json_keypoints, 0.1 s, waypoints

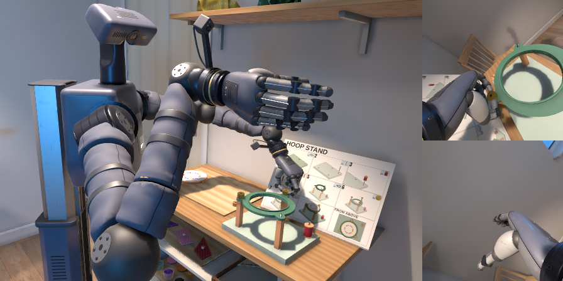R 427 -469 555, 99 -13 0, -13 -99 -7, 96, tips 15 -12 123, 21 106 124, 4 106 125, -13 107 122, -28 104 102. L 615 70 131, 0 1 -100, -50 87 0, 10, tips 18 -29 107, 18 -64 108, 7 -44 63, -10 -41 57, -21 -41 52. Base. Camera 227 -932 600, 11 96 -26, 99 -10 4
{"right": {"points": [308.3, -453.1, 555.2, 435.0, -411.9, 559.3, 419.4, -526.6, 551.5], "thumb": [14.9, -12.0, 123.1], "index": [21.1, 105.7, 124.2], "middle": [3.9, 106.4, 125.3], "ring": [-12.5, 106.7, 121.6], "little": [-28.2, 104.4, 102.2]}, "left": {"points": [614.7, 68.9, 251.2, 607.5, 82.5, 131.2, 622.5, 56.6, 131.1], "thumb": [17.9, -28.8, 106.7], "index": [18.0, -63.5, 108.2], "middle": [6.6, -43.9, 63.4], "ring": [-9.6, -41.1, 57.2], "little": [-21.3, -40.7, 51.8]}, "base": [0.0, 0.0, 0.000]}

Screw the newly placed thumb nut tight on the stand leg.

{"right": {"points": [308.9, -453.2, 554.9, 435.6, -412.0, 559.0, 420.0, -526.7, 551.2]}, "left": {"points": [614.8, 68.8, 250.1, 615.0, 79.3, 130.2, 615.0, 59.3, 130.1], "thumb": [17.6, -36.0, 103.2], "index": [19.2, -53.2, 103.6], "middle": [6.6, -44.9, 62.4], "ring": [-10.1, -41.6, 56.8], "little": [-21.4, -41.8, 50.5]}, "base": [0.1, 0.0, 0.000]}
